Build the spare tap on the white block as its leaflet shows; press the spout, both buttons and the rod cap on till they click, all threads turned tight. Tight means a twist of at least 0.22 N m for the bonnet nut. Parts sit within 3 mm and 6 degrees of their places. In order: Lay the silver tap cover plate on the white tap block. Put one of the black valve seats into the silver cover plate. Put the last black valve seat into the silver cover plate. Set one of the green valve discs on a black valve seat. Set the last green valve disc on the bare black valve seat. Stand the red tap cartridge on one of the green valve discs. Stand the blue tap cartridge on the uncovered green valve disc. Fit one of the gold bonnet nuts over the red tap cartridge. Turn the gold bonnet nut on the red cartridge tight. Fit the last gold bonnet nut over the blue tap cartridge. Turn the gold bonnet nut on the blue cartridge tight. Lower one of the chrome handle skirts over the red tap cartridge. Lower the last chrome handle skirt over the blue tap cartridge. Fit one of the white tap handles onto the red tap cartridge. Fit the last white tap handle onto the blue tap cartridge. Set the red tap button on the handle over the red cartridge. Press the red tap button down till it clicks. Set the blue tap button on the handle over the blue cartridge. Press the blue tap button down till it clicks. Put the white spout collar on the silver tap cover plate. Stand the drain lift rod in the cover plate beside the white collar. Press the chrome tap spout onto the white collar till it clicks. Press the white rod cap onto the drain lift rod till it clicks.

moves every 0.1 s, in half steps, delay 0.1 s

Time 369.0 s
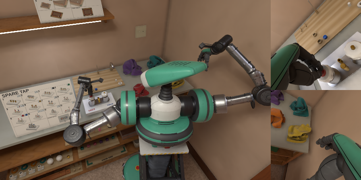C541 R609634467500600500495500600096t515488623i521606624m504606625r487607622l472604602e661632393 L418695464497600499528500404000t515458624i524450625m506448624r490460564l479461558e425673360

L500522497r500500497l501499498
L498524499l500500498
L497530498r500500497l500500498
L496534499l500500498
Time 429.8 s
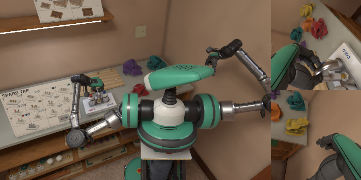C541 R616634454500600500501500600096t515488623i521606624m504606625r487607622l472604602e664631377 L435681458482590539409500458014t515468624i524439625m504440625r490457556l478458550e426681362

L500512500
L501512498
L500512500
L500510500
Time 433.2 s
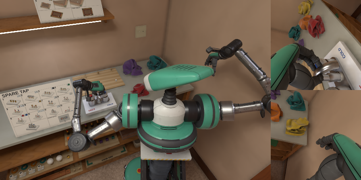C541 R616634454500600500501500600096t515488623i521606624m504606625r487607622l472604602e664631377 L435688457481590540410501456014t515469624i524440625m506441624r490457556l478458550e429684358

Lt502472489i497512495m500511494
L499504504t501489497i499505498m500504498
Lt500501500i500499500m500499500
L499500504t500501500
L501494503t500501500i500498500m500498500
L501480503t500501500i500498500m500497500
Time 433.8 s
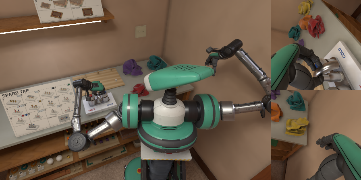C541 R616634454500600500501500600096t515488623i521606624m504606625r487607622l472604602e664631377 L435688458481590540410501456018t516472624i524439625m506440624r490457556l478458550e429683358

L501464503498500499500t499503499i500495500m500494500r500500501l500500501
L502454511496490499500t499507500i500492501m500491501r500502504l500502504
L506454526492476497500t499505500m500492501r500501504l501503504
L512478557492466494500r500502507l500501503
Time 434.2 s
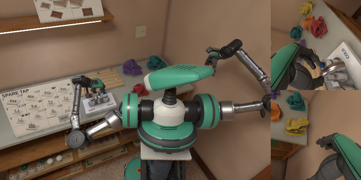C541 R616634454500600500501500600096t515488623i521606624m504606625r487607622l472604602e664631377 L435681459480591537412500452029t515477624i524432625m506432625r490458558l478459553e425679363

L517506585490460493500i499498500l501502503e469462556
L520528601490456493500r500500504l501502503e468460571
L523534608491452492500r500500502l501502503
L523540608492452490500r500500502l500500502
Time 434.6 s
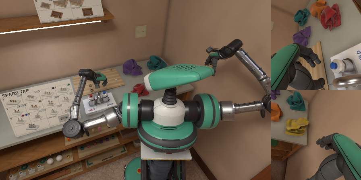C541 R616634454500600500501500600096t515488623i521606624m504606625r487607622l472604602e664632377 L439683476476594524430500429034t515478624i524429626m506429625r490459564l479462557e418670376

L522538610492452490500
L518540607494452488500l500499501
L519542606495452489500r500500501l501499501
L520544606498452489500
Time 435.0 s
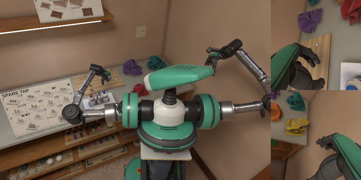C541 R616634454500600500501500600096t515488623i521606624m504606625r487607622l472604602e664632377 L443690494478597511453500412034t515478624i523429626m506429625r490460566l478462558e416664391

L519544606498452489500l500500501
L516548603499452487500e517480602
L516548603499452487500
L515546602502452487500
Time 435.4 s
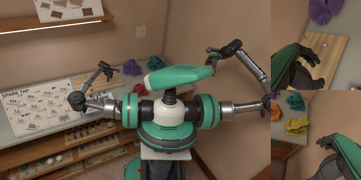C541 R616634454500600500501500600096t515488623i521606624m504606625r487607622l472604602e664631377 L447699515485599502484499401034t515478624i523429626m506429625r490460566l478461559e418660412

L517550599502454487500
L515546591502458489500
L513540580504462491500
L509534562505468493500
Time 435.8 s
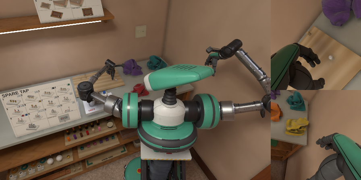C541 R616634454500600500501500600096t515488623i521606624m504606625r487607622l472604602e664631377 L451708535495600498516499401034t515478624i523429626m506429625r490460566l478461560e426659431

L505528545503476495500
L503522527502484497500
L501516513502490497500
L498510503503494499500
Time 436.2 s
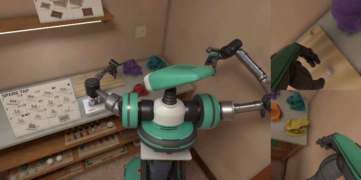C541 R616634454500600500501500600096t515488623i521606624m504606625r487607622l472604602e664631377 L453715545500600499534499406034t515478624i523429626m506429625r490460566l478461560e433661441

Le500494500
hold
hold
L500494500t500498500i500503500m500502500
